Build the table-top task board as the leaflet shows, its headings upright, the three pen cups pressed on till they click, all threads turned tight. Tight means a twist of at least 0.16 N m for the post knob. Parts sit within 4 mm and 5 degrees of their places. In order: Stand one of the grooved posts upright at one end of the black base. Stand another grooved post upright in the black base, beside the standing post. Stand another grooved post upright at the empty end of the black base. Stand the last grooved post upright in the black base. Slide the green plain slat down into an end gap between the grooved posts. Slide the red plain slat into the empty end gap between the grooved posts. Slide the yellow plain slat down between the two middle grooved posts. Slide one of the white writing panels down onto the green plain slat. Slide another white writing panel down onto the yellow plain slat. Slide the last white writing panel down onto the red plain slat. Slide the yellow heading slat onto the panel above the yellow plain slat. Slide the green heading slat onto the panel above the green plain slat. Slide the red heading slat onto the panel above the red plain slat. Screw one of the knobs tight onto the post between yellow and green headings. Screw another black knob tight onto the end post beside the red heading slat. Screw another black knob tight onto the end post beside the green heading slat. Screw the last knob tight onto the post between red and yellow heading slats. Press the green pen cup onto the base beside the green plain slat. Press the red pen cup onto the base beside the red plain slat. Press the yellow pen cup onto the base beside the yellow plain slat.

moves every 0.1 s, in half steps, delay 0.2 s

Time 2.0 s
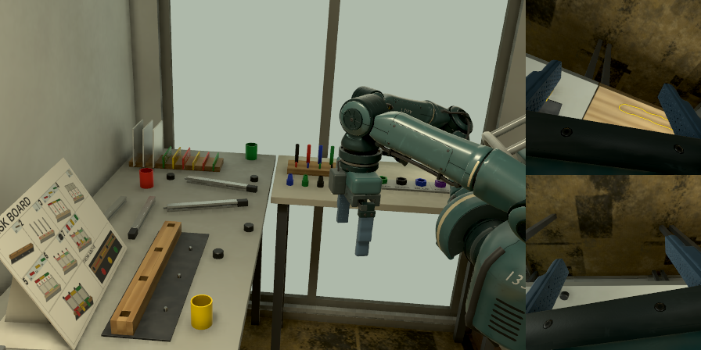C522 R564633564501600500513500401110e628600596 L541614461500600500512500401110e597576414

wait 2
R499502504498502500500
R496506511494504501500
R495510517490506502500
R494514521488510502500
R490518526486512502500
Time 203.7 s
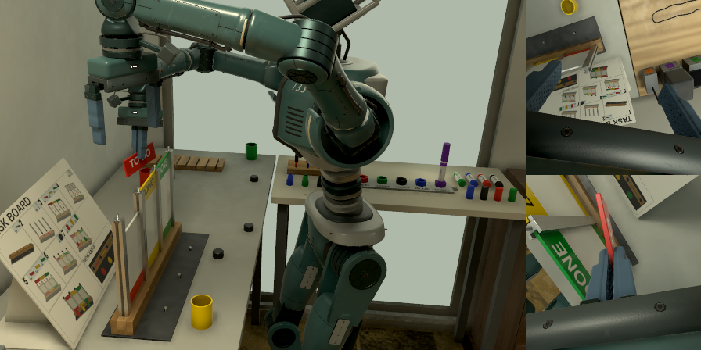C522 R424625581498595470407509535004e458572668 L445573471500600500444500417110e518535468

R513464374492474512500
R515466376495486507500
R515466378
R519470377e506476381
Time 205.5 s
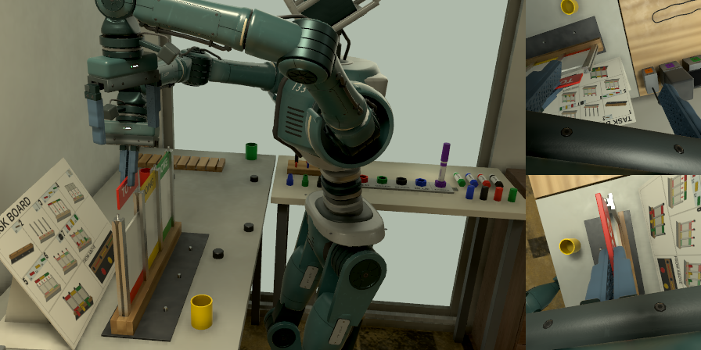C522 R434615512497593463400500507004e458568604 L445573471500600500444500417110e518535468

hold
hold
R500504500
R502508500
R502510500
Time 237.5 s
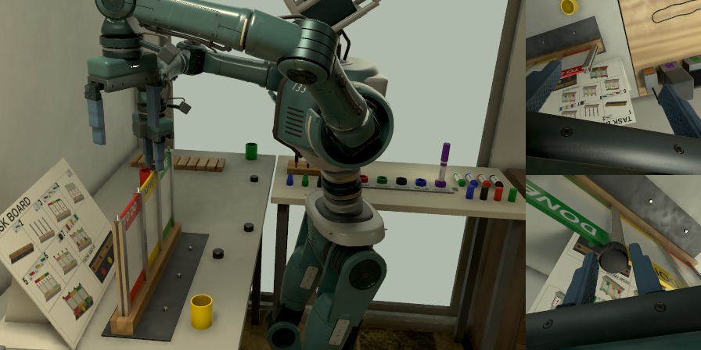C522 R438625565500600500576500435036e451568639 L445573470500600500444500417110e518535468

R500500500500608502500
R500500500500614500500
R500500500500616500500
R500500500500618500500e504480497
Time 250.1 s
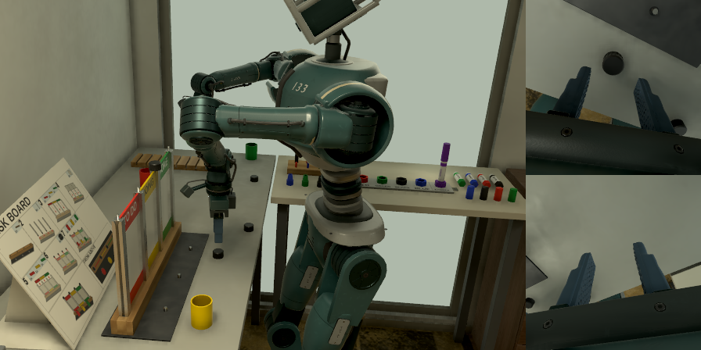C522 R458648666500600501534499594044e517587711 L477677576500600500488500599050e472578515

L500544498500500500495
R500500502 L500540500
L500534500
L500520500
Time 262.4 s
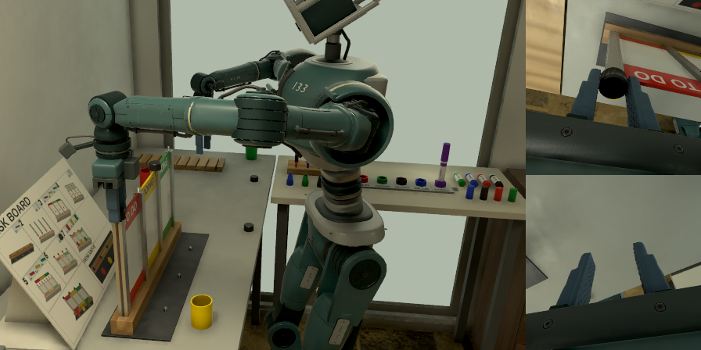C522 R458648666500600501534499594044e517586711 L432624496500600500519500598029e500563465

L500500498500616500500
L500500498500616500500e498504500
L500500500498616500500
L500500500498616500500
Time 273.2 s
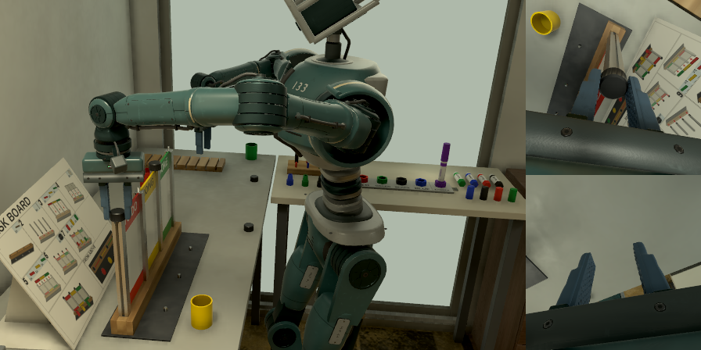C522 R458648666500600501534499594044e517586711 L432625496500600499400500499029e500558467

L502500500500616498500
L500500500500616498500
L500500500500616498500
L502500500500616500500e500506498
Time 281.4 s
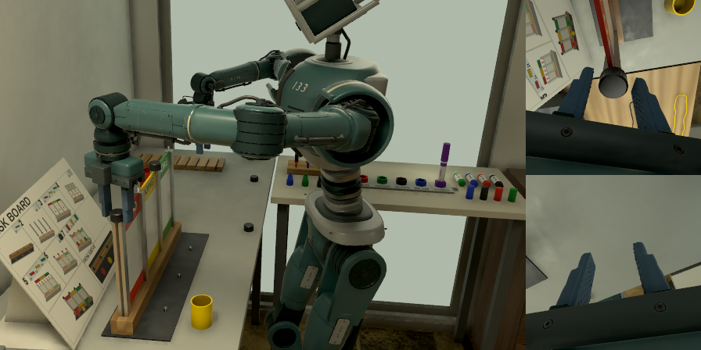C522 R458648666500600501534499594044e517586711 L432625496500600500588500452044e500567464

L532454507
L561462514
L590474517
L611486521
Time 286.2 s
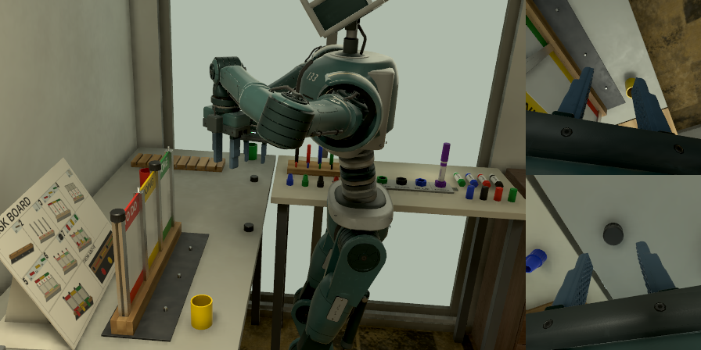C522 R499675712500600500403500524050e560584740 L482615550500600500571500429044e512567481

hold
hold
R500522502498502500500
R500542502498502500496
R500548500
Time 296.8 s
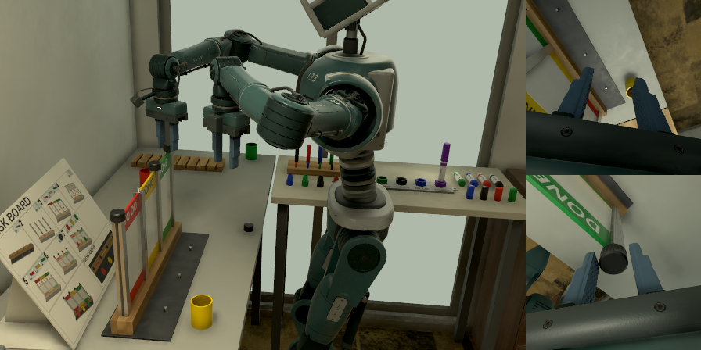C522 R440624599501600501413500550036e483563661 L482615550500600500571500429044e512567481

R500502500498386500500
R500500500498386498500e498506500
R500500502500386500500
R500500500500386500500
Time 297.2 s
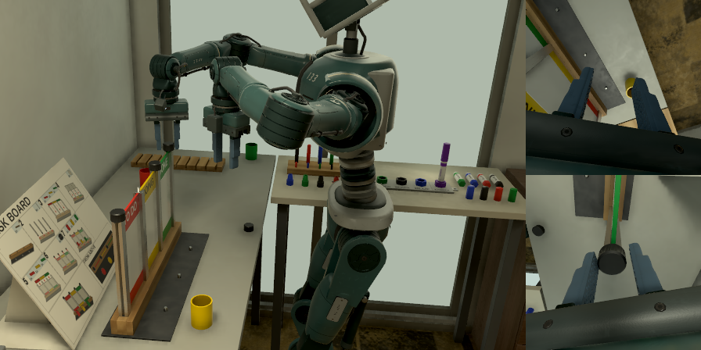C522 R441624599501600501406501466036e482566662 L482615550500600500571500429044e512567481

R500500500500386500500
R500500500500388500500
R500500500500388500500
R500500500500386500500
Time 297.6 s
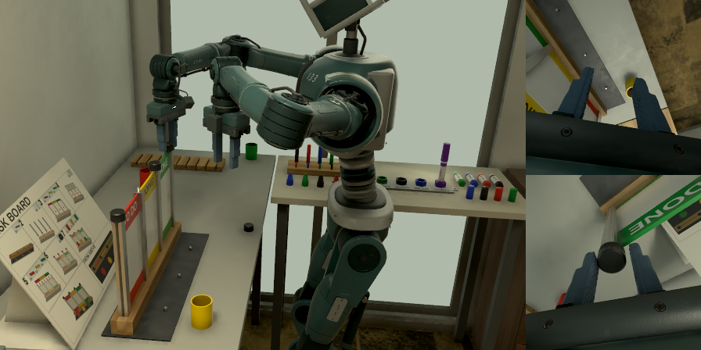C522 R440624599500600501465501406036e482568662 L482615550500600500571500429044e512567481

R500500500500386500500
R500500500500402500489
R500500500500484500500
R500500500500570500500e502490498
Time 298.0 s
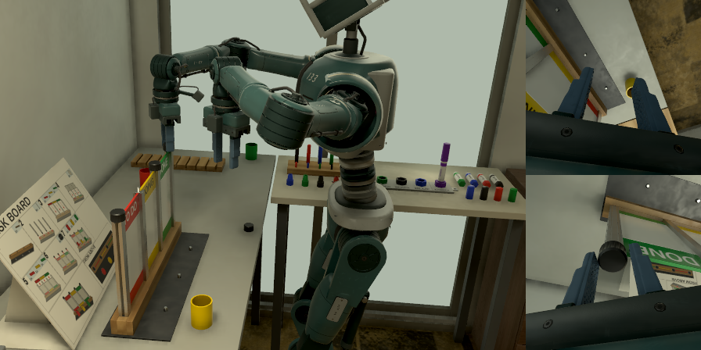C522 R441624599500600501548501412034e481570662 L482615550500600500571500429044e512567481

R500500500500608500500
R500500500500616500500
R500500500500616500500
R500500500500616500500
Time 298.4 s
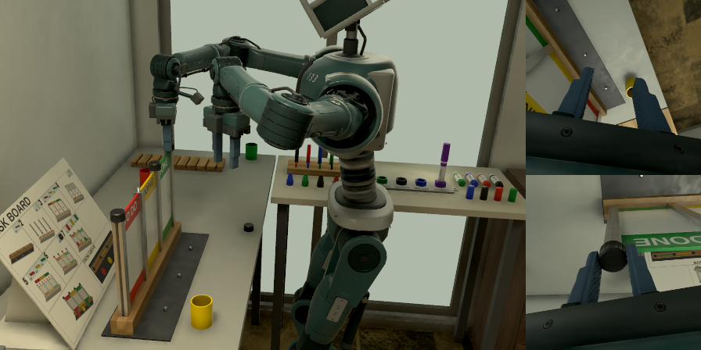C522 R441624600500600501500501400029e482568662 L482615550500600500571500429044e512567482

R500500498500616500500
R500500498500616500500
R500500498500616500500
R500500500500618500500e504484499
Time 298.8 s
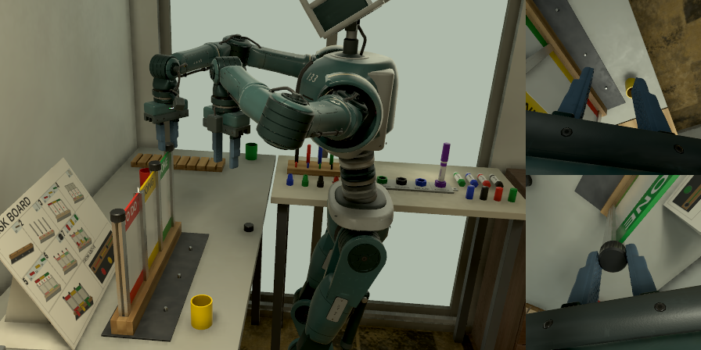C522 R440624600501600501423501437029e482567662 L482615551500600500571500429044e512567482

R500500500500616500500
R500500498500616500500
R500500498500616502500
R500500498500616502500
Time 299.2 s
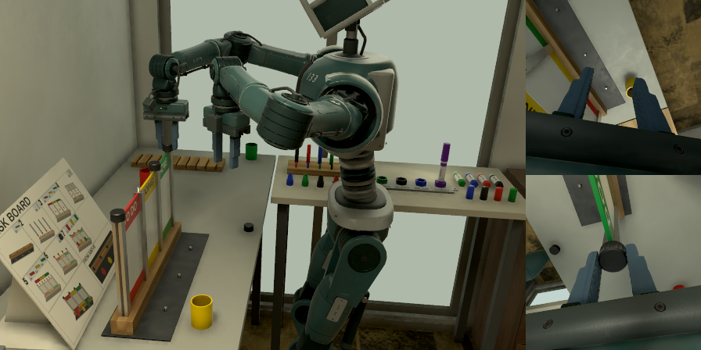C522 R441624600501600501402501520029e483564661 L482615550500600500571500429044e512567482

R500500500500616500500
R500500500500616500500
R500500498500616502500
R500500498500616502500e505480495
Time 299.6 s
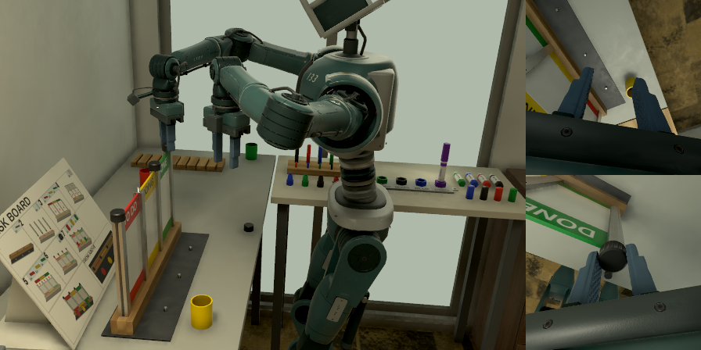C522 R441624599501600501454500589029e483562661 L482615550500600500571500429044e512567482

R500500500500618500500
R500500500500618500500
R500500500500616500500
R500500498500616500500
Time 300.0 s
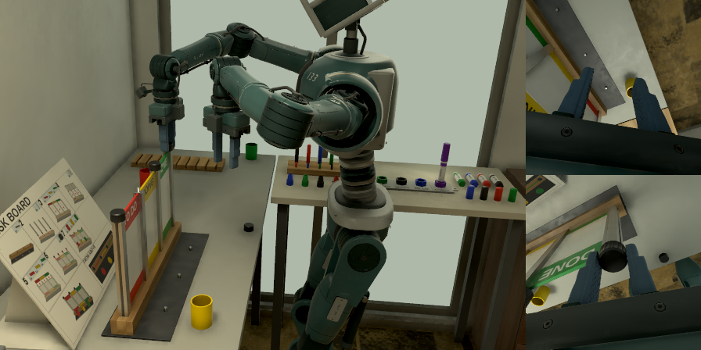C522 R441624599501600501540499592029e484558660 L482615550500600500571500429044e512567481

R500500498500616500500
R500500500500616500500
R500500500500616500500e512476488
R500500500500606500500
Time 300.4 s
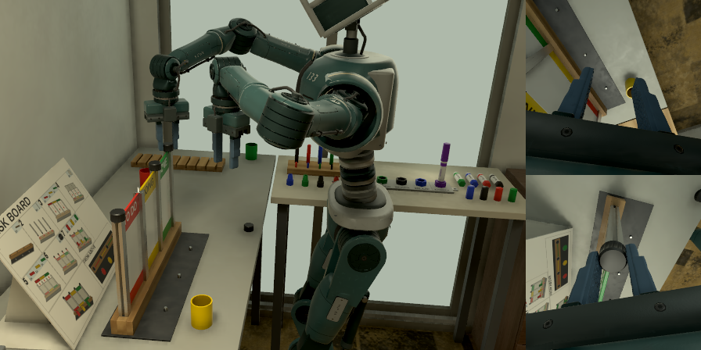C522 R440624599500600501596500527029e485555658 L482615550500600500571500429044e512567481

R500500500500568500500
hold
hold
R500500500500500500500
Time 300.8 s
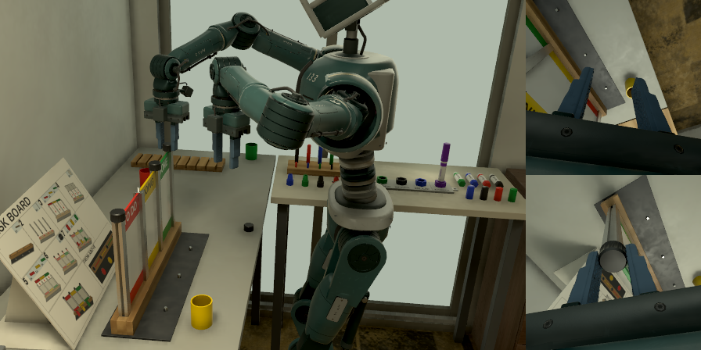C522 R440624599500600501594500466029e487551655 L482615550500600500571500430044e512567481

hold
R500500500500492500510
R500500500500450500507
R500500500500408500500
R500500500500388500500
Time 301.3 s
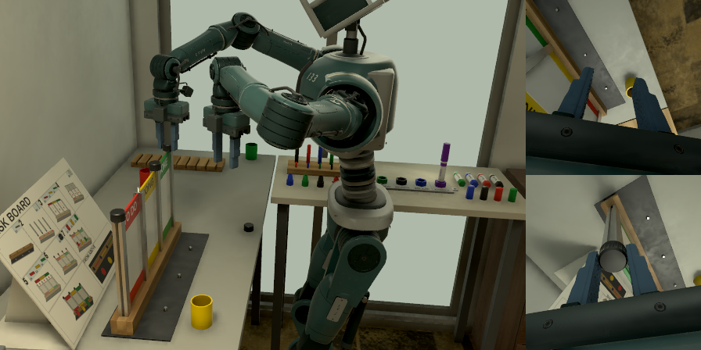C522 R440624599500600501595500468034e487551656 L482615550500600500571500429044e512567481

R500500500500384500500
R500500500500384500500
R500500500500386500500
R500500502500384498500
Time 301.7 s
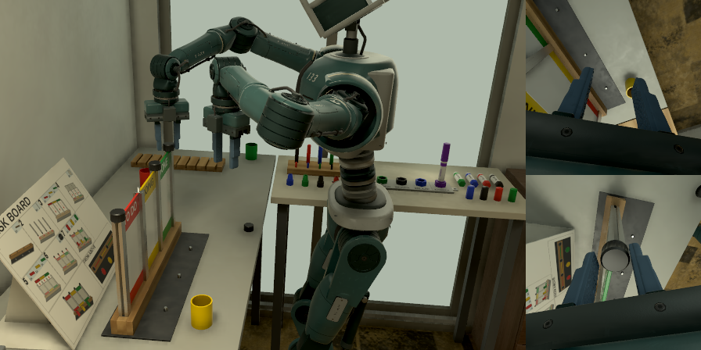C522 R441624599500600501590500544036e486555658 L482615550500600500571500429044e512567481

R500500502500384498500
R500500500498384500500
R500500498498384500500
R500502500500384500500
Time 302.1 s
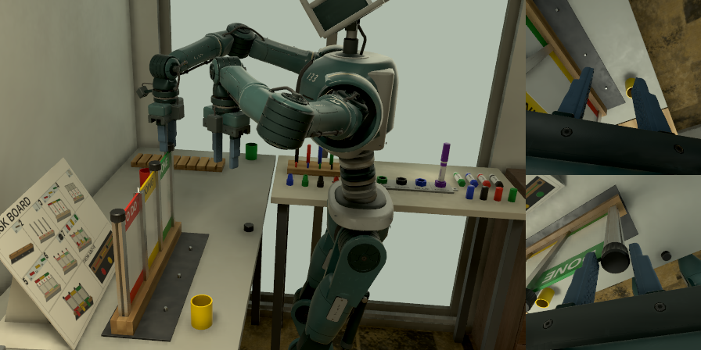C522 R441624600501600501523499597036e484559660 L482615550500600500571500429044e512567481

R500500500500386500500
R500500500500386500500
R500500502500384500500e498506502
R500502502500384500500
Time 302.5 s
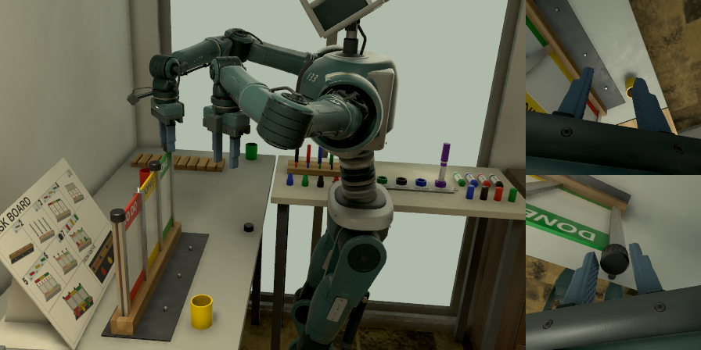C522 R441624599501600501439500580036e483563661 L482615550500600500571500429044e512567481

R500500500498384500500
R500500500500384498500
R498500500500384500500
R500500498500384500500
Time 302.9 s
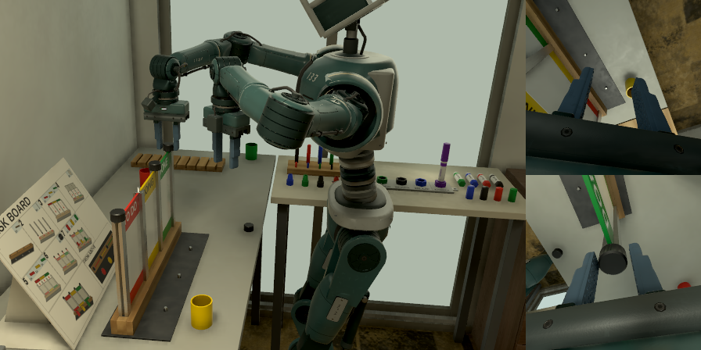C522 R441624599501600501400501504036e482565662 L482615550500600500571500429044e512567481

R500500500500384500500
R500500500500384498500
R500500502500384500500
R500500500500384500500
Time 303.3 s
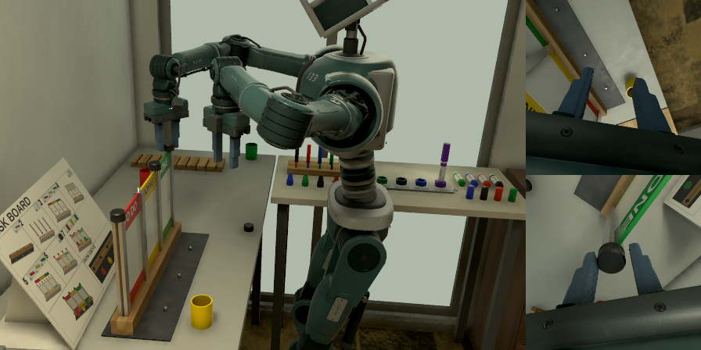C522 R441624599500600501434501425036e482567662 L482615550500600500571500429044e512567481

R500500500500384500500
R500500498500384498500
R500502500500402498489e500500498
R500502500500484500500
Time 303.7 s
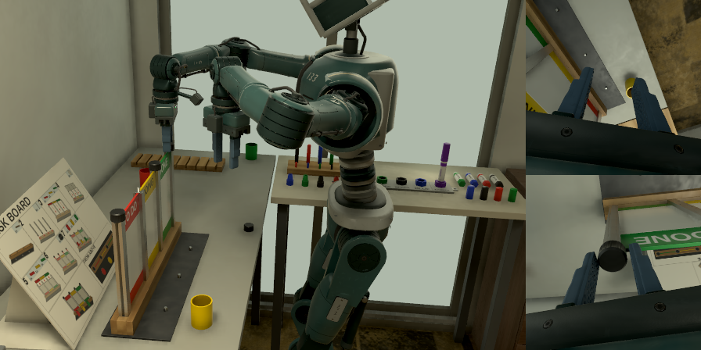C522 R441624599500600501517501401036e481569662 L482615550500600500571500429044e512567481

R500500500500570502500
R500498500500608500500
R500498500500616500500
R500498500500616502500
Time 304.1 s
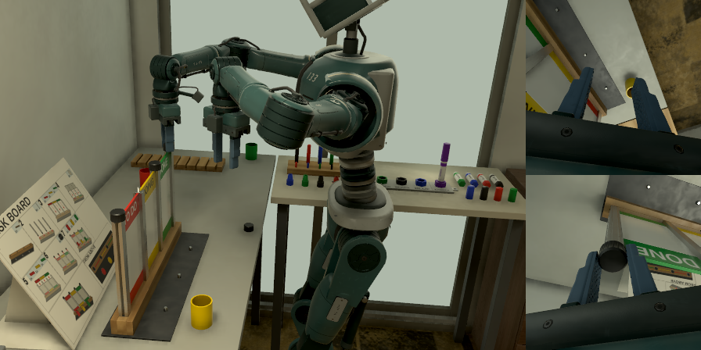C522 R440624599500600501531501405029e482569662 L482615550500600500571500430044e512567481

R502498500500616500500
R500498500500616500500
R500498498500616500500
R500498498500616500500
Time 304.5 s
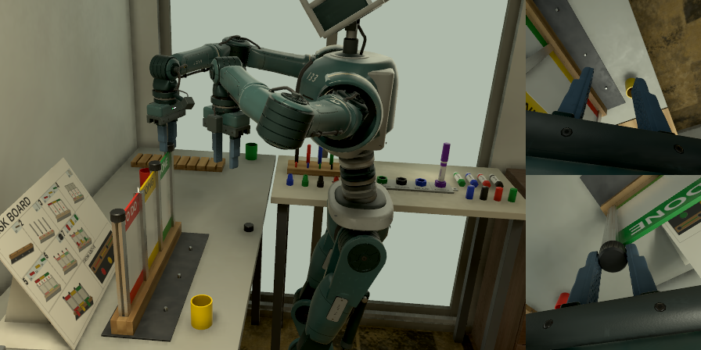C522 R441624600501600501447501415029e482568662 L482615550500600500571500429044e512567481

R500498498500618502500e504484497
R500498500500618502500
R500498500500616500500
R500498498500616500500
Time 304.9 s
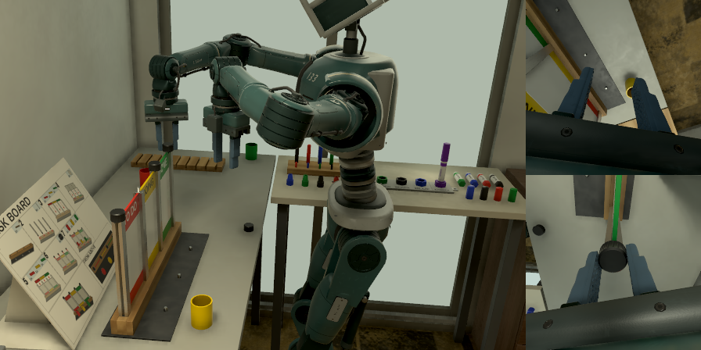C522 R440625600501600501401501488029e482566661 L482615551500600500571500429044e512567481

R500498498500616502500
R500500498500616502500
R500500500500618500500e506480497
R500498500500616500500
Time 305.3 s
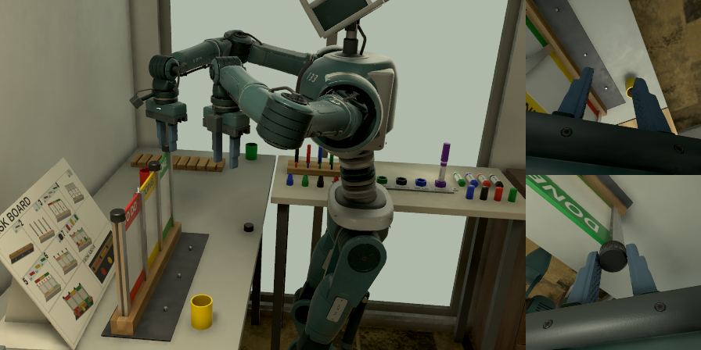C522 R440625599501600501428500569029e483563661 L482615551500600500571500429044e512567482

R500498500500616500500
R500498498500616500500
R500498498500616500500
R500498500500618500500
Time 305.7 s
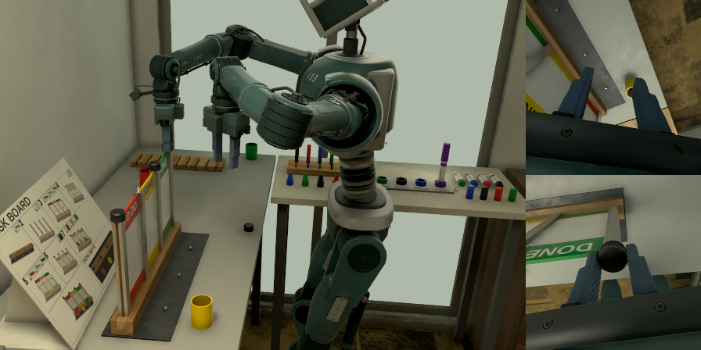C522 R441625599501600500508499600029e484559660 L482615550500600500571500429044e512567481

R500498500500616500500
R500498500500616500500
R500498500500616502500
R500498500500616500500
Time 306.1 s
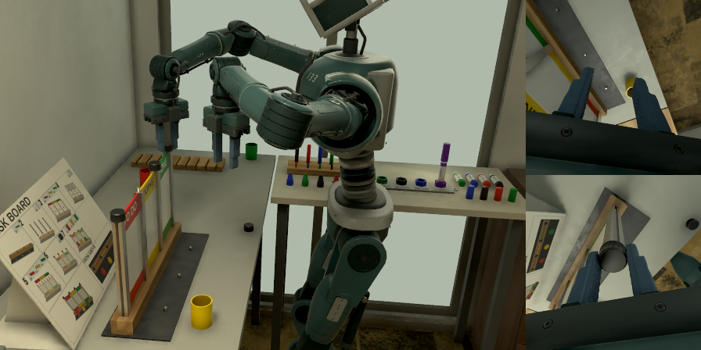C522 R440625599500600501582499557029e485556658 L482615550500600500571500429044e512567481

R500498500500608500500
R500498498500568500500
R502498500500524500500
R500498500
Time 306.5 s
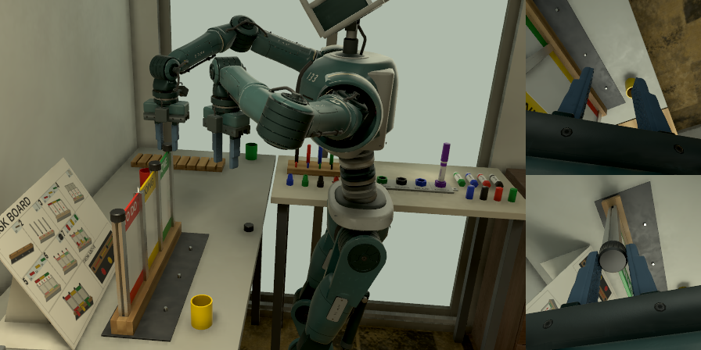C522 R440625600500600501597500475029e486553656 L482615550500600500571500429044e512567481

hold
R500498500498492500510
R502498500498450500507
R500498500500406500500
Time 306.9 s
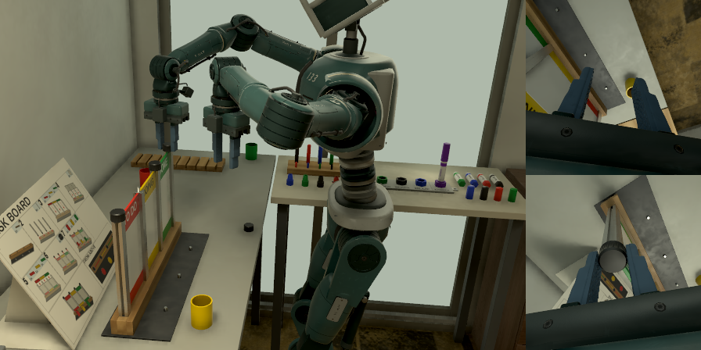C522 R440625599500600501593500464029e487552656 L482615550500600500571500429044e512567481

R500502500500388500500
R500502500500384500500
R500500502500384500500e495512507
R500500500500384500500
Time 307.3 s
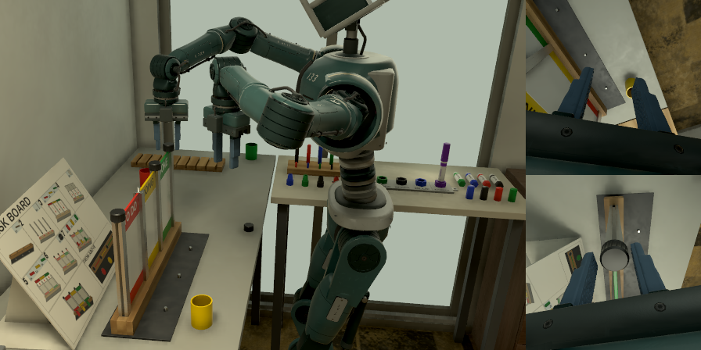C522 R440624599500600500598500522039e485555658 L482615550500600500571500429044e512567481

R500500500500384500500
R500502500500384500500
R500500500500384500500
R500500500500382500500
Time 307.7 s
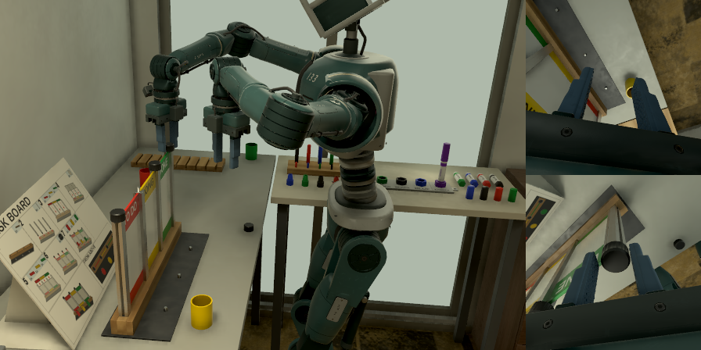C522 R441624599500600500544500590036e484558660 L482615550500600500571500430044e512567481

R500500500500384500500
R500500502500384500500
R500500502500384498500
R500500500500384498500
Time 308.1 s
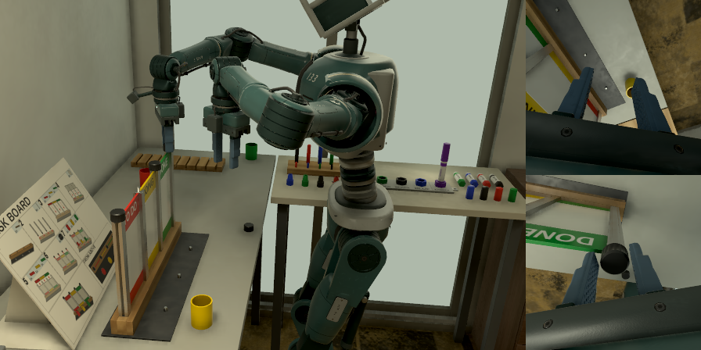C522 R441624599500600501458500591036e483562661 L482615550500600500571500430044e512567481

R500502498498384500500e498506500
R500500500498384500500
R500500502500384500500
R500500502500384500500
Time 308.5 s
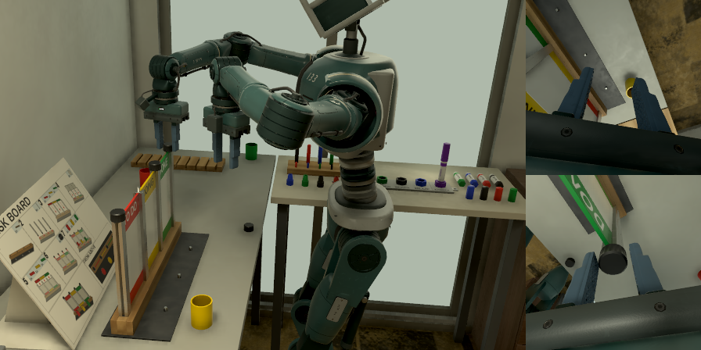C522 R440625599501600501403501525036e482565661 L482615550500600500571500429044e512567481

R500500500500382500500
R500500500500382500500
R500500498500384500500
R500500500500384500500
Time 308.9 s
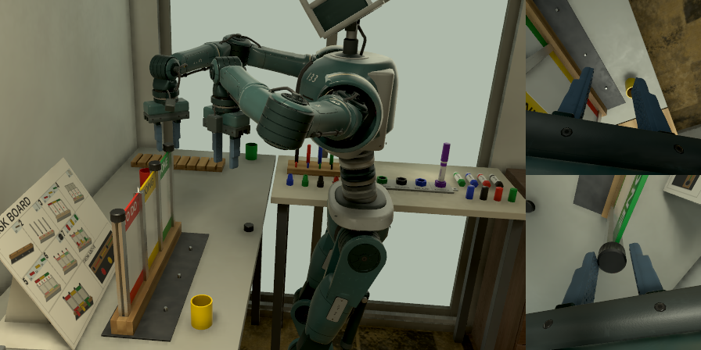C522 R441624600500600501420501440036e482567662 L482615550500600500571500429044e512567482

R500500500500384498500
R500500500500384500500
R500500500500384500500
R500500500500400500489
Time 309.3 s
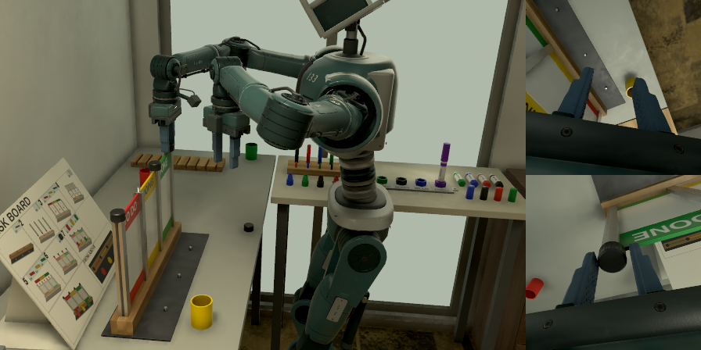C522 R441624600500600501496501400036e482569662 L482615550500600500571500429044e512567482

R498502500500482500500
R500502500500570500500e502488498
R500502500500610500500
R500502500500614500500
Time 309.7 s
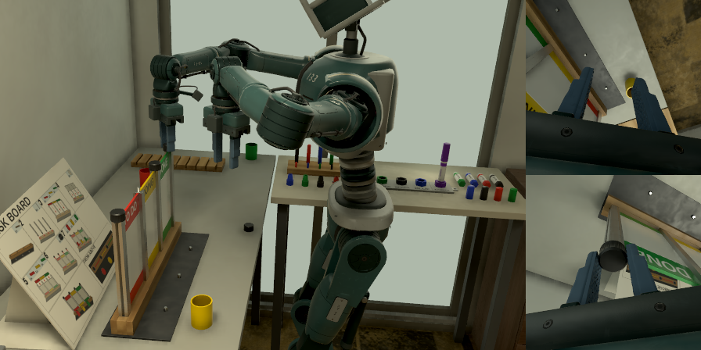C522 R440624599500600501550501414030e481571662 L482615550500600500571500429044e512567482

R500502500500616500500
R500502498500616500500
R500502498500618500500
R500502498500616500500
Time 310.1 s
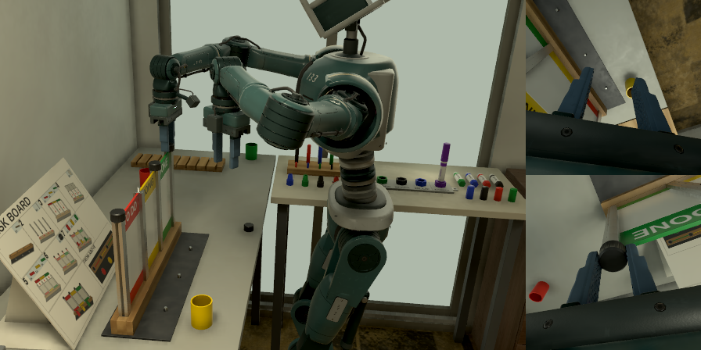C522 R440624600500600501468501405029e482568662 L482615551500600500571500429044e512567482

R500502498500616500500
R500502498500616500500
R500502500500616500500
R500500500500616502500
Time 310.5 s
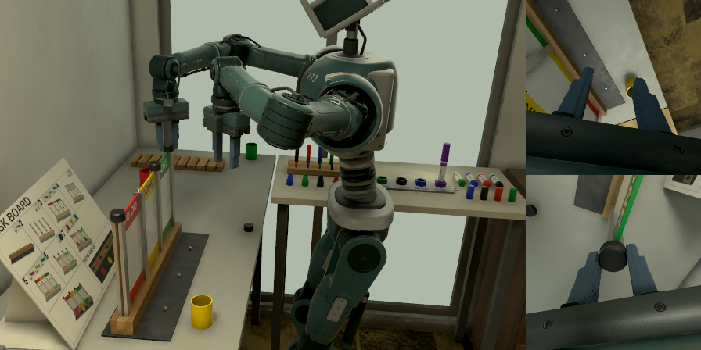C522 R440624600501600501406501465029e482567661 L482615551500600500571500429044e512567482

R500500500500618502500e504482499
R500500498500616500500
R500500498500616500500
R500500498500616502500
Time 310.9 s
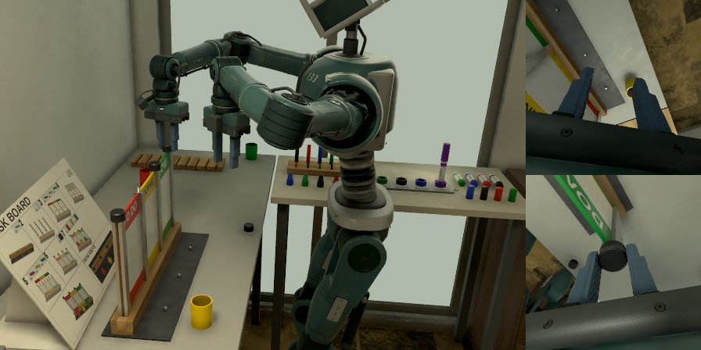C522 R441625600501600501414500551029e483564661 L482615550500600500571500429044e512567481

R500500500500616502500
R498500500500616500500
R498500500500616500500
R500500498500616500500
